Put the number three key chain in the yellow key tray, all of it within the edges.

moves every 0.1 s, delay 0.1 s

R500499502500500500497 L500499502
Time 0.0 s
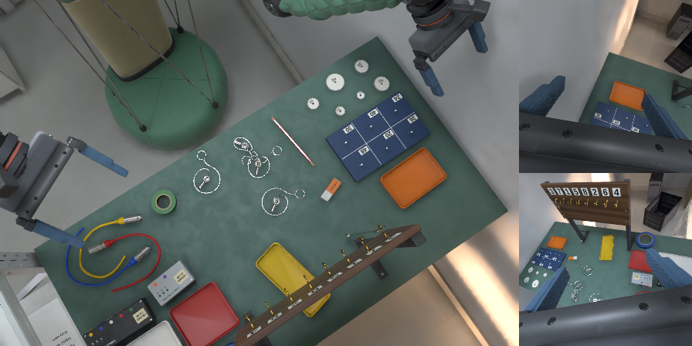C579 R444666268571559462451503413110e292685274 L601702338558565451429512431110e519767422

R505500502500501500500
R513502502500502500491
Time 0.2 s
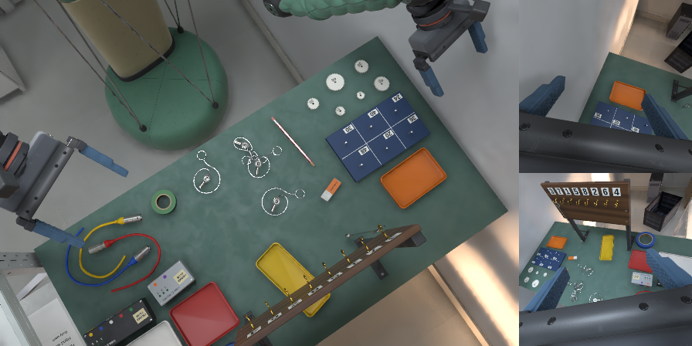C579 R444666268571559462451503413107e292685274 L601703338558565451429512431110e519767422

R525506502499503500500
R536509502499504500493
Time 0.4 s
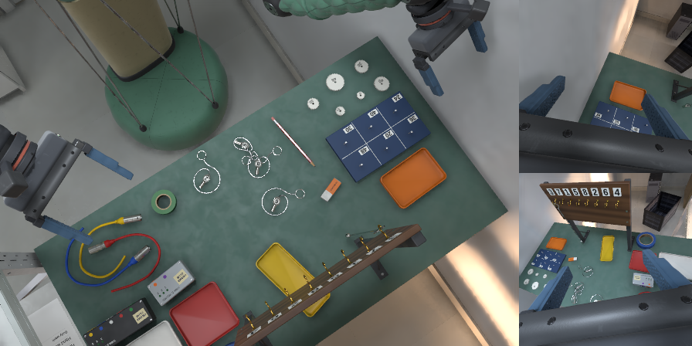C579 R447667268571559461449503414101e296688272 L600702338558565451429512431110e519767422

R543511503499505500500
R547513504500506500493
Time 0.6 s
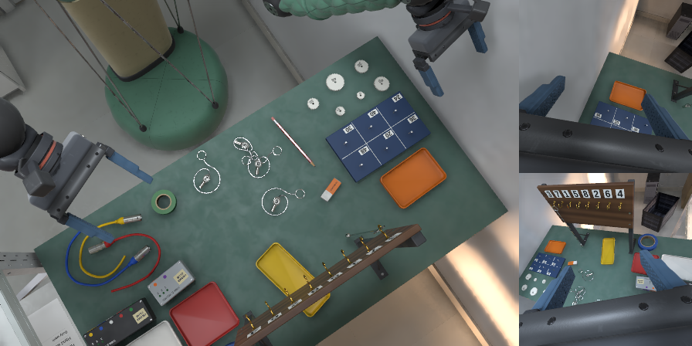C579 R456670268569559458447502415094e306694269 L601703338558565451429512431110e519767422

R550514504500507500500e572533488
R549514504499507500493e570530493
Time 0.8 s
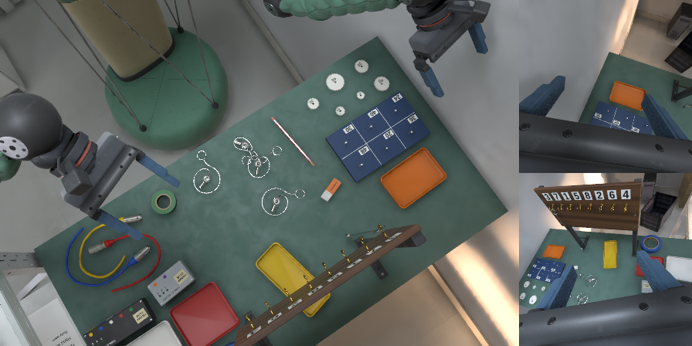C579 R466673268567559455443503418087e320701265 L601703338558566451429512431110e519767422

R549514504499507500500
R552515501499507500493 L501500500
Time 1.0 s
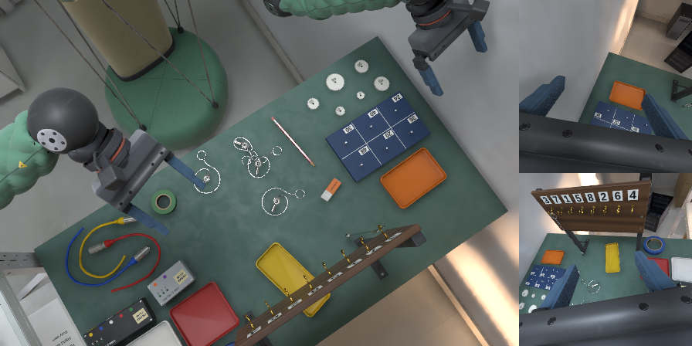C579 R475676270565559451439502421080e334707263 L600702339558565451429512431110e519767422

R501501497500500500500 L502501498
hold
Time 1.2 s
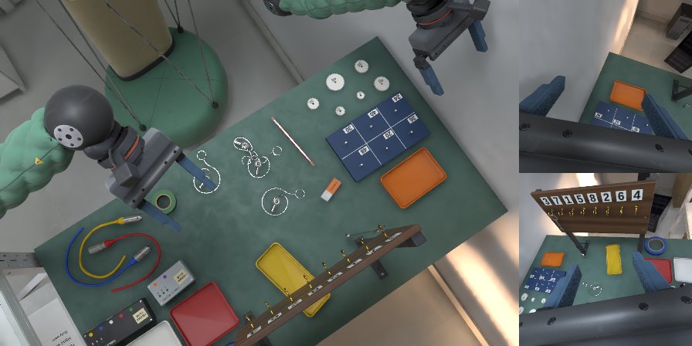C579 R477676270564559451438502421073e339708263 L601703338558565451429511431110e519766422

hold
R502501498
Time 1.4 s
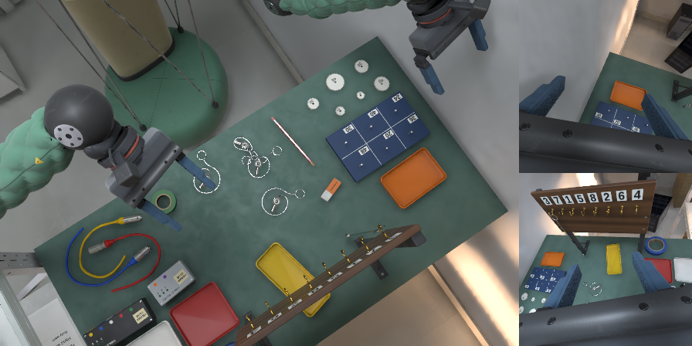C579 R477676270564559451438502421073e339709263 L601702339558565451429512431110e519766422

R502501498
hold
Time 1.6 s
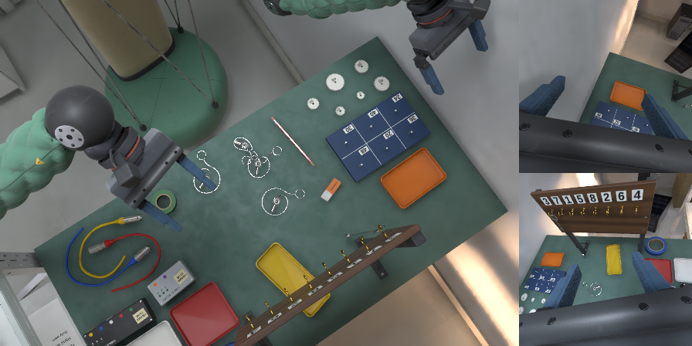C579 R477676270564559451438502421073e339709263 L601702339558565451429512431110e519766422

Re506510504
Re513522509
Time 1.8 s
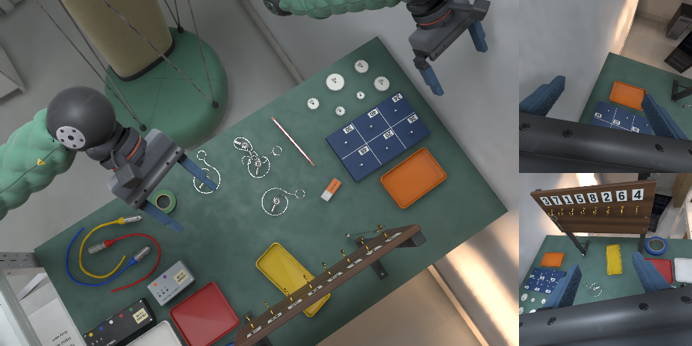C579 R478676269564559451438502421073e340709263 L601702338558565451429512431110e519766422

R498499500e517529513
R498497501 L498497502
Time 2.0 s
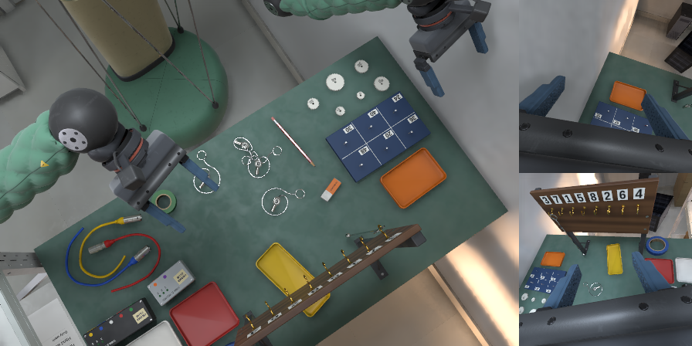C579 R478677269564559451439502421073e341711264 L601703338558566451429512431110e519766422

R498497500 L498498501
hold
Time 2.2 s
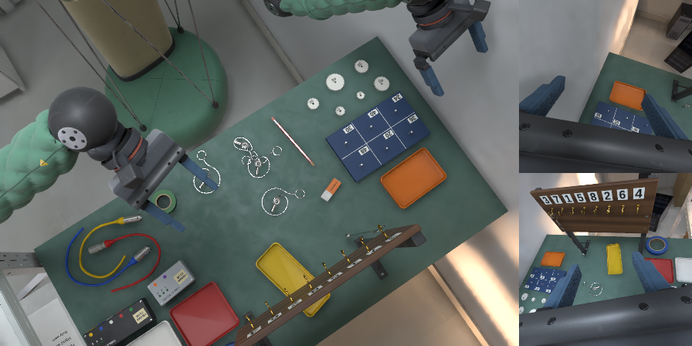C579 R478677270564559451439502421073e341711264 L601702338558565451429512431110e519766422

hold
hold
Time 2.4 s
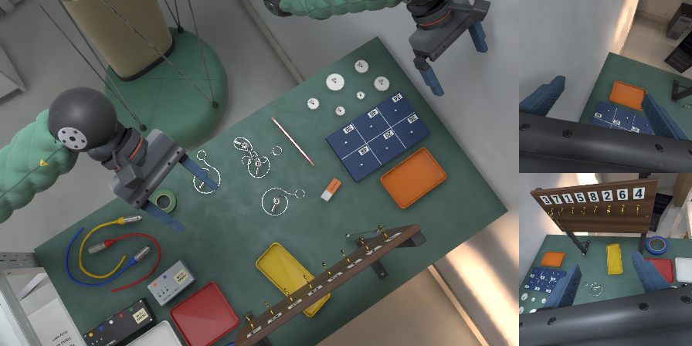C579 R478677270564559451439502421073e341711264 L601703338558565451429512431110e519766422

R499498501e505507503
Re511517507
Re515525511 L499499501
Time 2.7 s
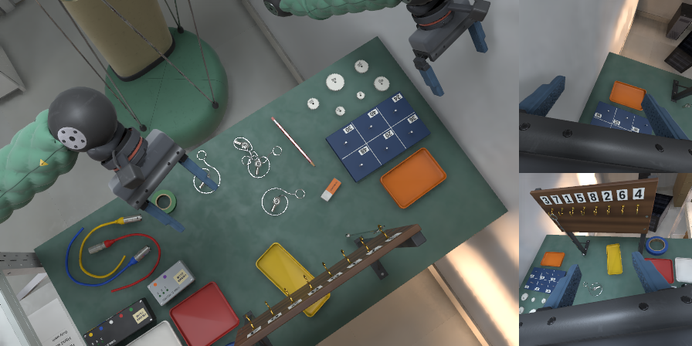C579 R478677269564559451438502421073e342712264 L601702338558565451429512431110e519766422

R499499502e515525512
hold
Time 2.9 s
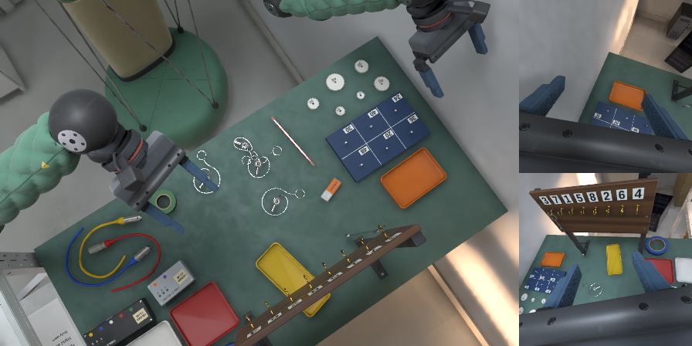C579 R478677269565559451439502421073e344716266 L601703337558566451429512431110e519767422

hold
hold
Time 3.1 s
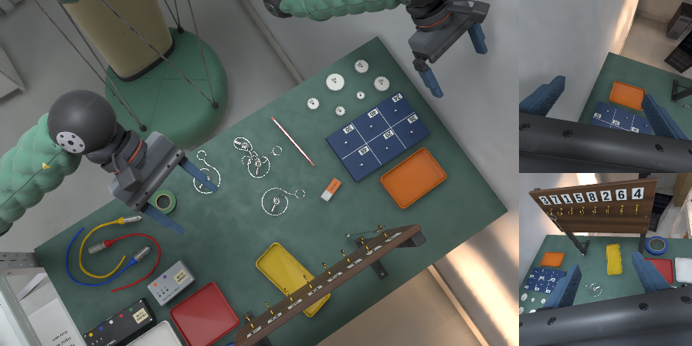C579 R478677269565559451439502421073e346720268 L600703338558565451429512431110e519767422

L500499501
R501500502
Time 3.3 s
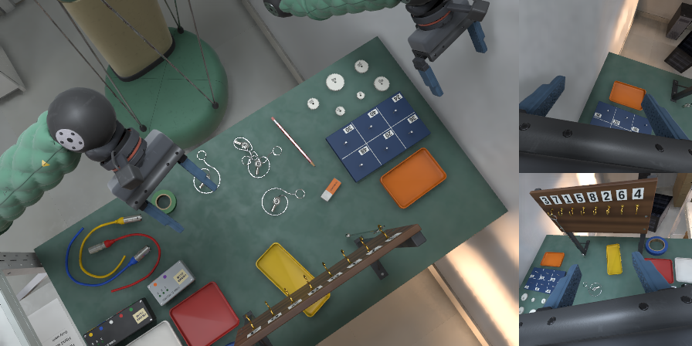C579 R478677269565559451438502421073e346720268 L600702338558565451429512431110e519767422

R504506506500501500500
R509514512500502500504
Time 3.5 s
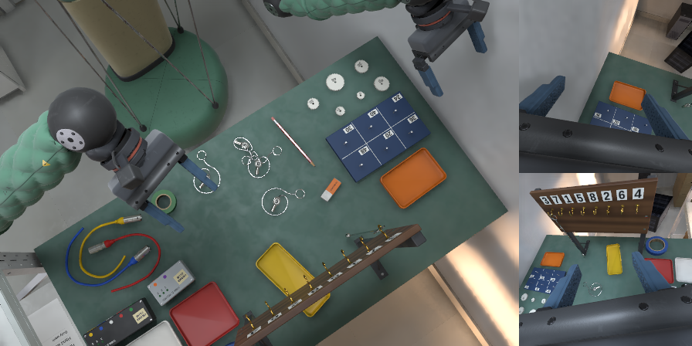C579 R478677269565559451438502421073e346720268 L600703338558565451429512431110e519767422

R517524519499504500500
R524529521499505500506e529523513
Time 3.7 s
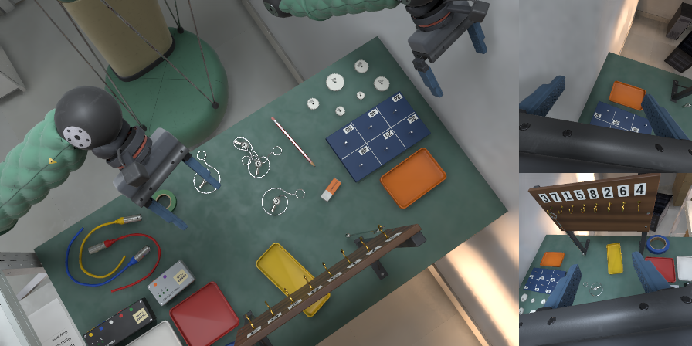C579 R479680271564559450437502422073e348722269 L600703338558565451429512431110e519767422

R533531521499506500500e539526515 L501499503
R500499499500500500491 L500499501
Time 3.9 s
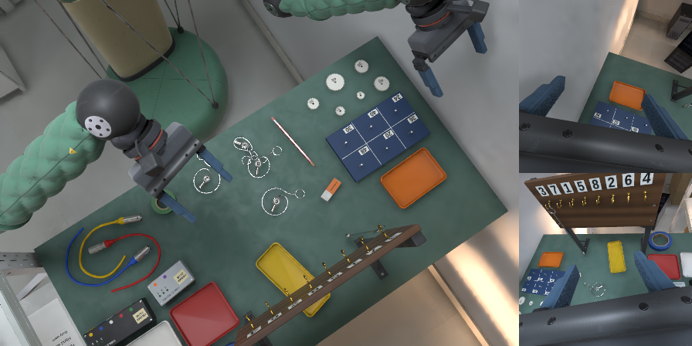C579 R483685275562559448435502424079e351725271 L600702338558565451429512431110e519767422

hold
hold
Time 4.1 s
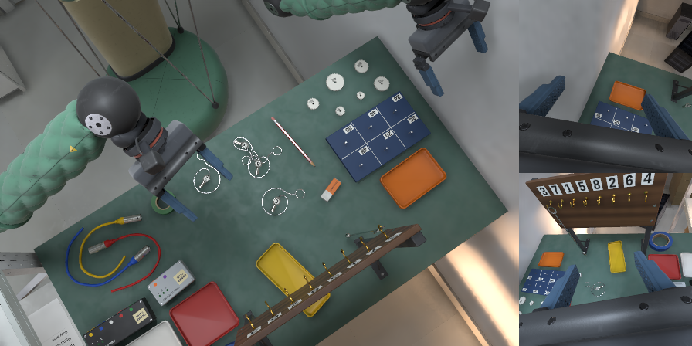C579 R483685275562558448435502424076e351725271 L601703338558565451429512431110e519766422

hold
hold
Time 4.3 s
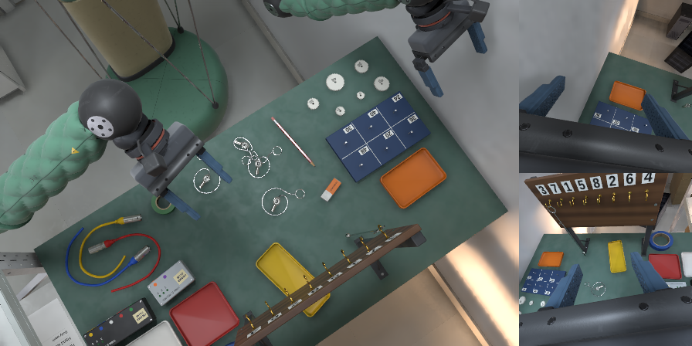C579 R483685274562559448435502424070e351725271 L600703338558565451429512431110e519767422

R497506504 L500499501
R495514506
R492523509
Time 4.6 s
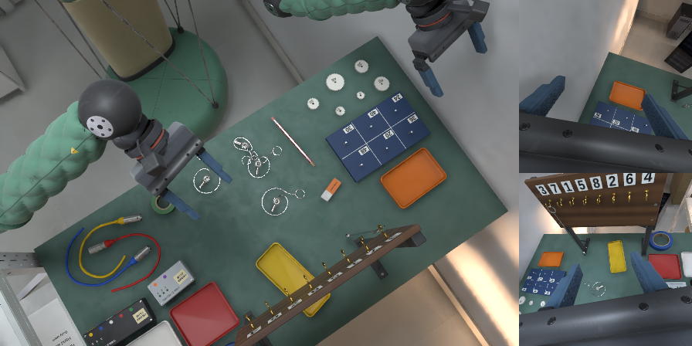C579 R483686275562559448435502424070e350725271 L600703338558565451429512431110e519767422

R491527510 L499498502
R493523509e485513512
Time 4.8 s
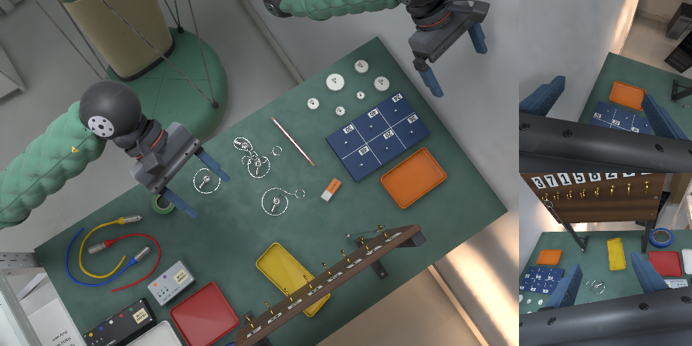C579 R481691276562559448435502424070e347727273 L600703338558565451429512431110e519767422

R495516507
R498507504
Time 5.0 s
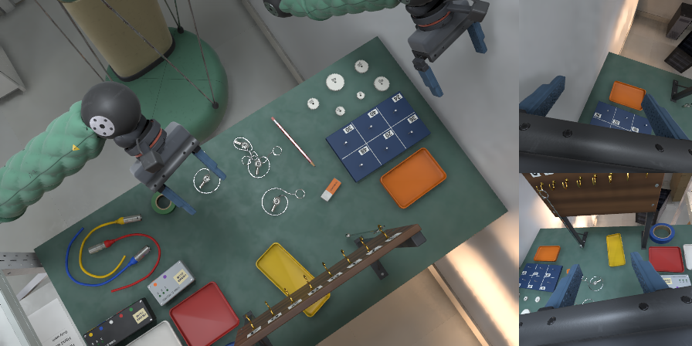C579 R479696278562558448435502424070e343730275 L600702338558565451429512431110e519767422

R499502502
hold
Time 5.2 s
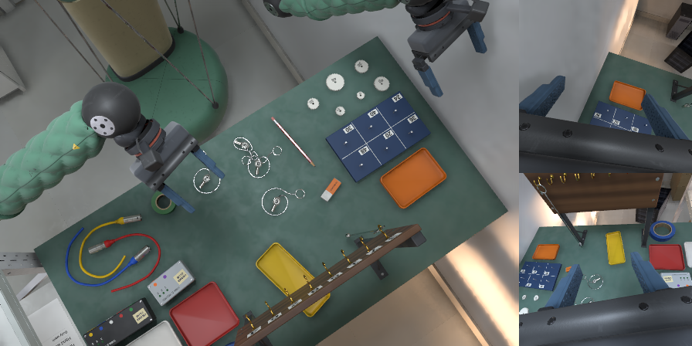C579 R479699279563558448435502424070e341731276 L600702338558565451429512431110e519767422

hold
hold
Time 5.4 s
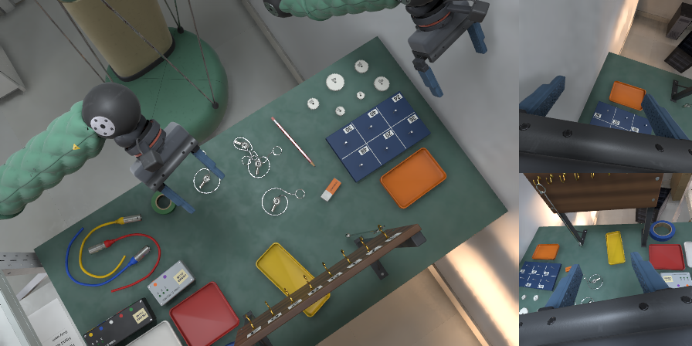C579 R479699278562559448435502424070e341731277 L600703338558565451429512431110e519767422

hold
R500497502
R500497503
hold
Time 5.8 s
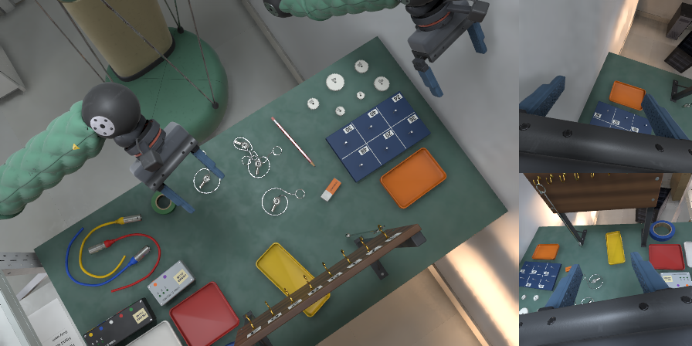C579 R479699278562559448435502424070e341731276 L600703338558565451429512431110e519767422

hold
hold
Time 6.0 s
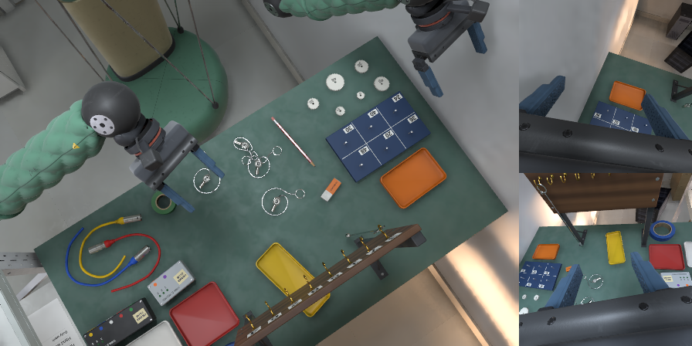C579 R479698279562559448435502424070e341731276 L600703338558565451429512431110e519767422

Re505506504
Re510516512
R500498502e515526519
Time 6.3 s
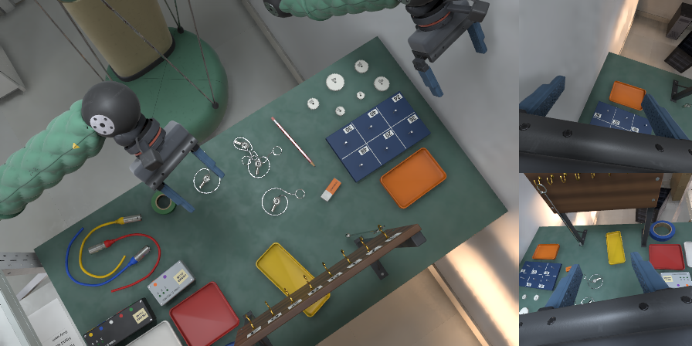C579 R479698279562559448435502424070e342731277 L600703338558565451429512431110e519767422

Re517529522
Re518529523
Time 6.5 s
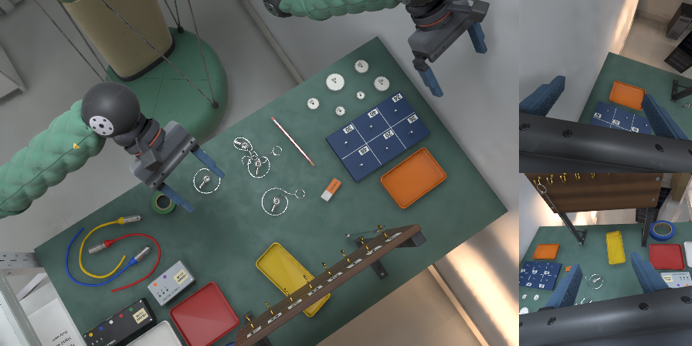C579 R479698279563559448435502424070e344736281 L600703338558565451429512431110e519767422

Re514522519
R500499501
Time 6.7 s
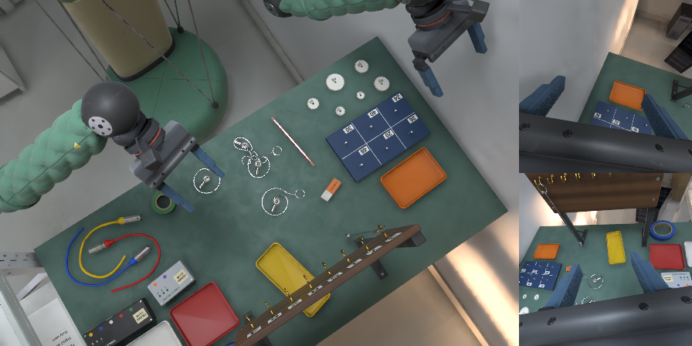C579 R479698279563559449436502424070e348742285 L600703338558565451429512431110e519767422

hold
hold
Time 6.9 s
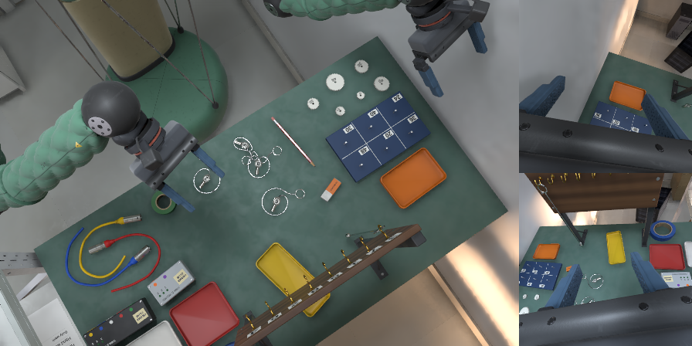C579 R479698279563559449435502424070e349745288 L600703338558565451429512431110e519766422

hold
R509499500500501500497
R520499499499503500493
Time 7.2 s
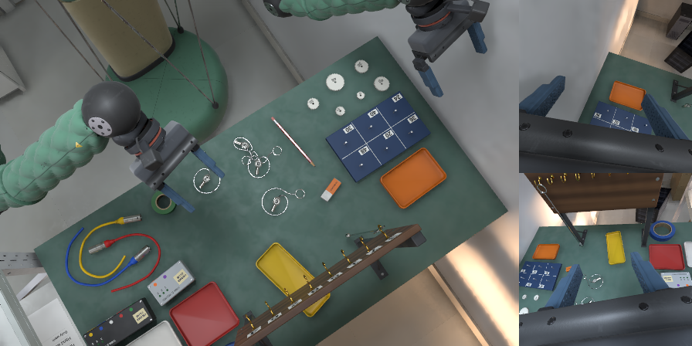C579 R479698279562559448435502424070e349745288 L600703338558565451429512431110e519767422

R533499498499504500500
R542499497500505500495e550503501
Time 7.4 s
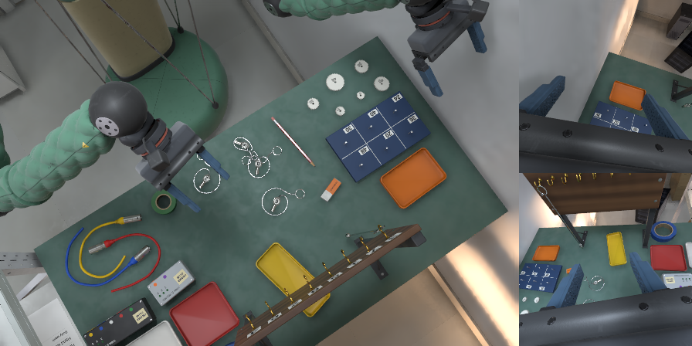C579 R483698278562558447434501425063e354745287 L600702338558565451429512431110e519767422

R549499496500506500500e558502502
R552499496499506500495e559499503
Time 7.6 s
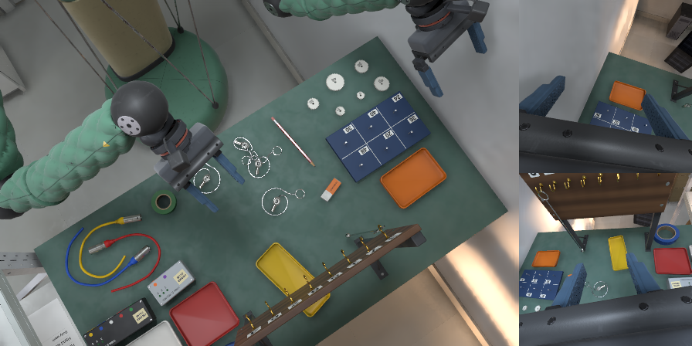C579 R491699277560558445431501427058e364746287 L600703338558565451429512431110e519766422

R554499496499506500500e558496503
R554498496499507500495e557494505
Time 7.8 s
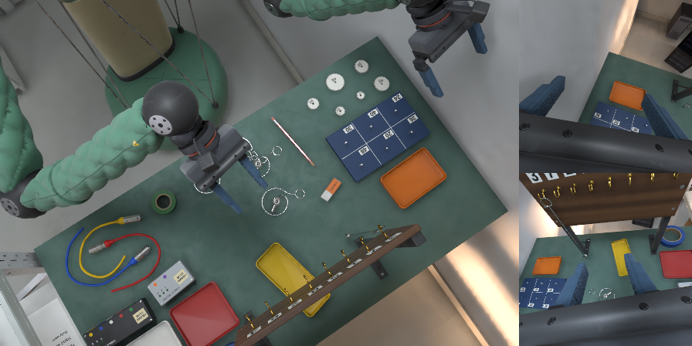C579 R502699276557558442428501430053e375746287 L601703338558565451429512431110e519767422

R553498495499507500500e555492506
R553499495499506499495e552490506
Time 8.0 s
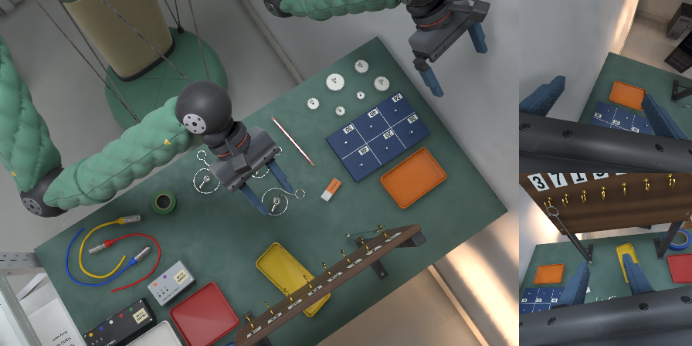C579 R514699275554558439425500434048e387744288 L601703338558565451429512431110e519767422

R553499494499506499500e551489507
R551499494499506500496e549488509
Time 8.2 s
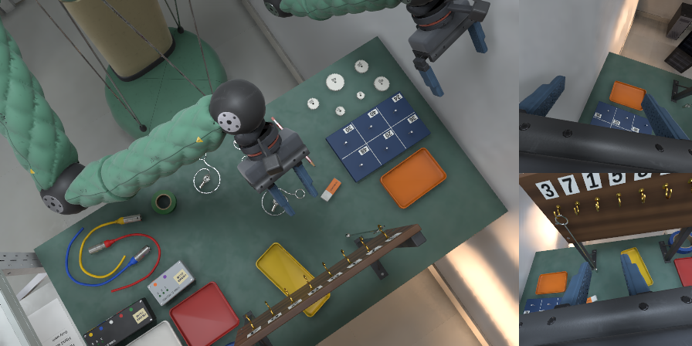C579 R525699274551558436422500438043e398742289 L601703338558565451429512431110e519767422

R548499495500506500500
R541499496500505499500
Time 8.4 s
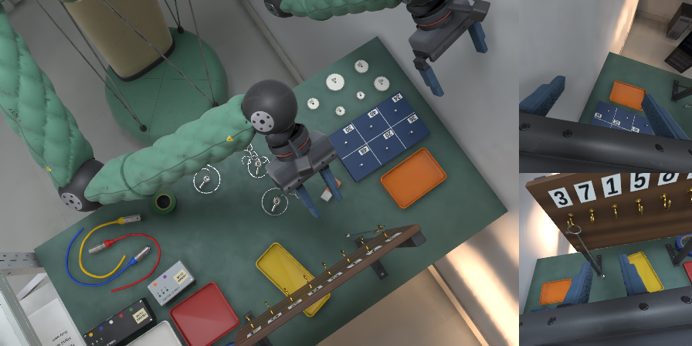C579 R536699272548558434419500441039e408740291 L601703338558565451429512431110e519767422

R530499497499504499500
R518498498
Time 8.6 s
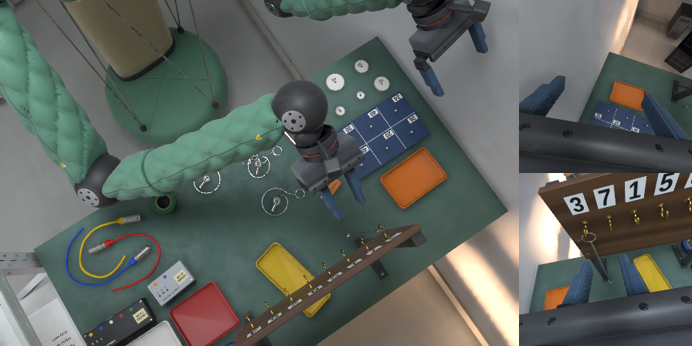C579 R546700271545558432417500444039e417737293 L601703338558565451429512431110e519767422

R507498499500501500500
R501498499500500500497
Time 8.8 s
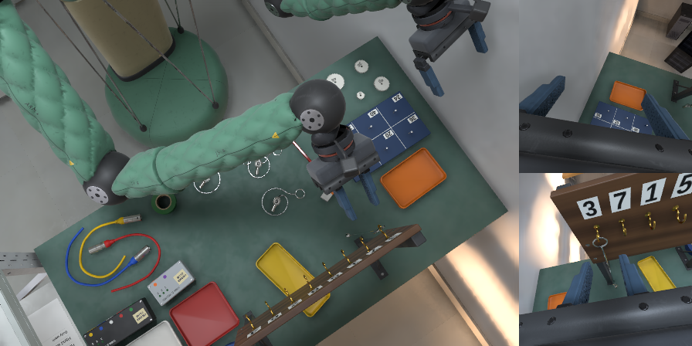C579 R550700271544557431416499446039e421735294 L601703338558565451429512431110e519767422

hold
hold
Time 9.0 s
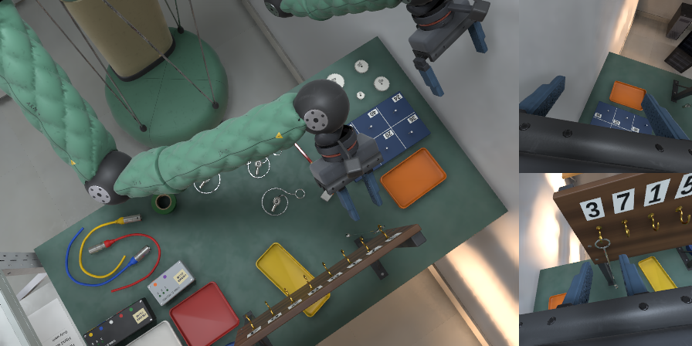C579 R551699271544557431416499446039e421735294 L601703338558565451429512431110e519767422

hold
hold
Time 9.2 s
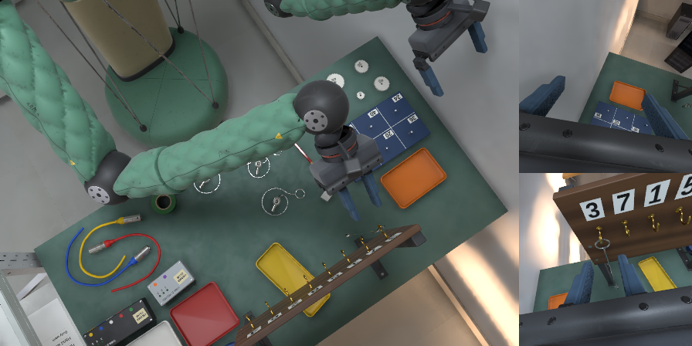C579 R551699270544557431416499446036e421735294 L601703338558565451429512431110e519767422

hold
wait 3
R497498499
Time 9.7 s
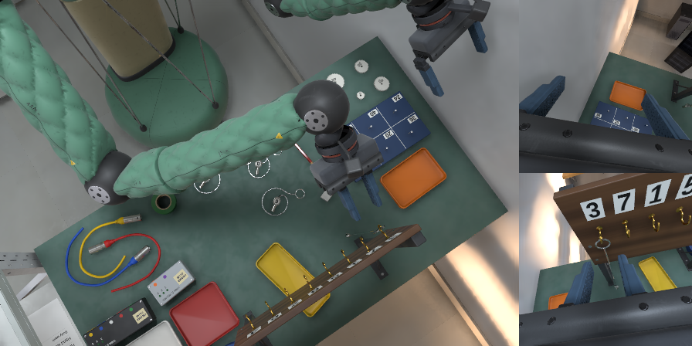C579 R551699270544557431416499446036e421735294 L601703338558565451429512431110e519767422

R496498499
hold
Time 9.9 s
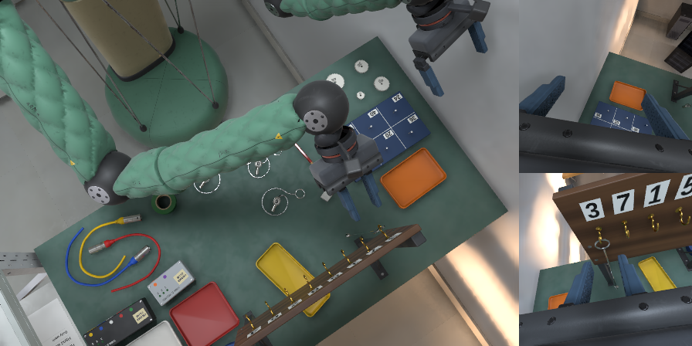C579 R551699270544557431416499446036e421735293 L601703338558565451429512431110e519767422

hold
R498498500
hold
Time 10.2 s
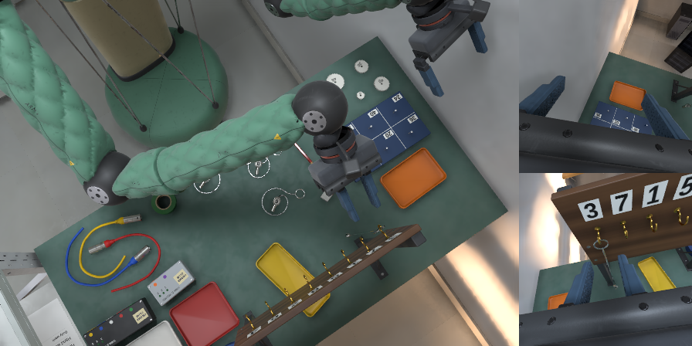C579 R550699270544557431416499446036e421735293 L601703338558565451429512431110e519767422

R500500497
R505502492
R509504486
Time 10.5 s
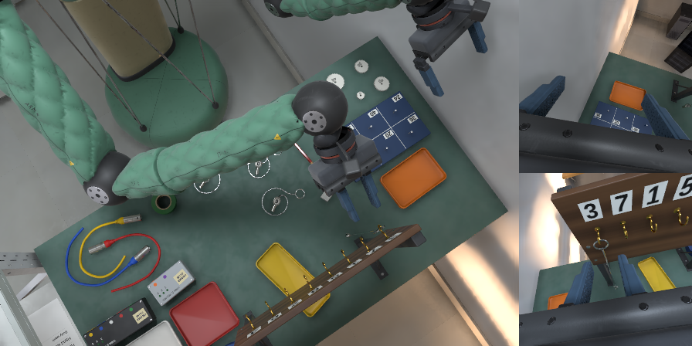C579 R551700270544557431416499446036e421735293 L601703338558565451429512431110e519767422

R511504484
R509505485
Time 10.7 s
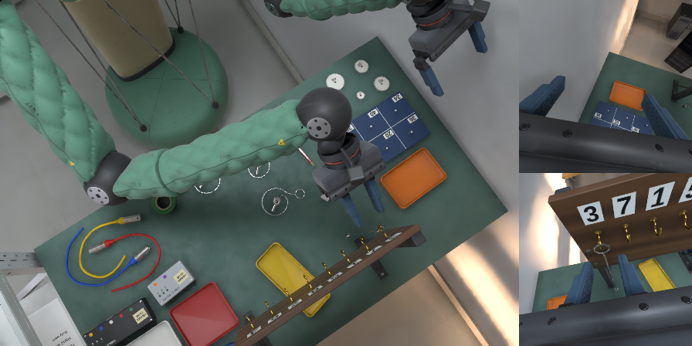C579 R553701267544557431416499446036e421734293 L601703338558565451429512431110e519767422

R508503488500500499500
R505502492e506499503
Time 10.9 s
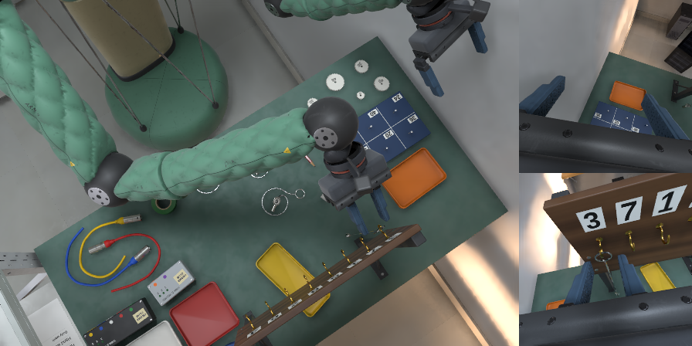C579 R555702263544557431416499446036e422733292 L601703338558565451429512431110e519767422

hold
R499499499
